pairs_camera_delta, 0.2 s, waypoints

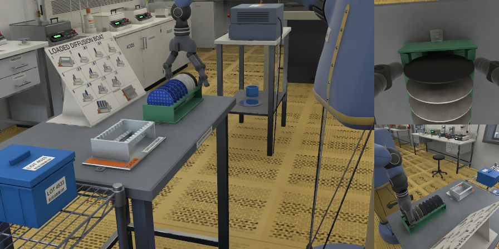R -11 -173 1727, 4 94 33, 89 12 -45, 117, tips 0 -58 177, 15 61 179, -15 103 172. Base. Camera 505, -4 -94 -34

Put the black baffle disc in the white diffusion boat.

position x=+0 y=+0 z=+0 grip=-17 thumb thumb_x=+0 thumb_y=+6 thumb_z=+0 index index_x=+0 index_y=-7 index_z=+0 middle middle_x=+0 middle_y=+0 middle_z=+0 | base forward=+0 left=+0 turn_left=+0.0
